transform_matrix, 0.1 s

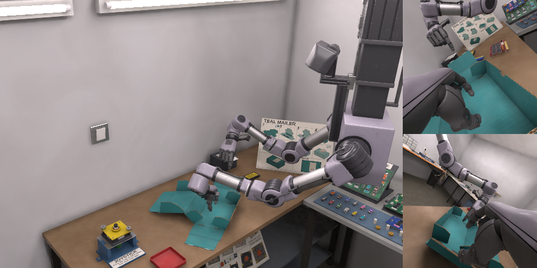R 565 -175 166, 0 36 -93, 2 93 36, 29, tips 15 16 124, 23 77 125, 5 43 74, -11 40 66, -27 37 59. L 589 57 76, -8 -13 -99, 5 99 -13, 24, tips 15 -18 124, 23 -71 125, 5 -43 74, -11 -40 66, -27 -38 59. Base. Camera 226 1564 1119, 25 -88 -40, -96 -28 2
right matrix: -1.000 0.024 -0.001 0.565 0.022 0.934 0.357 -0.175 0.010 0.356 -0.934 0.166; gripper: 0.029; thumb: 0.015 0.016 0.124; index: 0.023 0.077 0.125; middle: 0.005 0.043 0.074; ring: -0.011 0.040 0.066; little: -0.027 0.037 0.059
left matrix: -0.995 0.047 -0.085 0.589 0.058 0.990 -0.128 0.057 0.078 -0.132 -0.988 0.076; gripper: 0.024; thumb: 0.015 -0.018 0.124; index: 0.023 -0.071 0.125; middle: 0.005 -0.043 0.074; ring: -0.011 -0.040 0.066; little: -0.027 -0.038 0.059
base: 0.000 0.000 0.000

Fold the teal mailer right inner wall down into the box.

right matrix: -1.000 0.023 -0.001 0.565 0.021 0.934 0.356 -0.175 0.010 0.356 -0.934 0.166
left matrix: -0.982 -0.091 -0.167 0.591 -0.060 0.982 -0.182 0.070 0.180 -0.168 -0.969 0.081; gripper: 0.019; thumb: 0.015 -0.022 0.124; index: 0.023 -0.068 0.125; ring: -0.012 -0.040 0.066; little: -0.027 -0.038 0.060
